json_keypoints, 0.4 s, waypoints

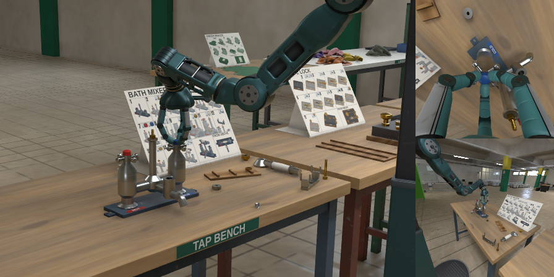R 568 -60 1034, 0 0 -100, -6 100 0, 15, tips 0 -16 151, 13 8 151, -14 8 152. Base. Camera -269 1492 1465, 42 -88 -24, -90 -43 1
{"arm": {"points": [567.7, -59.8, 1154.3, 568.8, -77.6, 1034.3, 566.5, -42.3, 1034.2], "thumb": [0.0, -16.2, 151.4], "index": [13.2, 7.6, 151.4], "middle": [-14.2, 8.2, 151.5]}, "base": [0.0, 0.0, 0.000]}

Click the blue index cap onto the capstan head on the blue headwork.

{"arm": {"points": [567.5, -59.7, 1156.4, 568.9, -79.8, 1036.4, 566.3, -40.0, 1036.3], "thumb": [0.0, -19.2, 151.2], "index": [15.5, 9.4, 151.4], "middle": [-16.8, 9.8, 151.5]}}
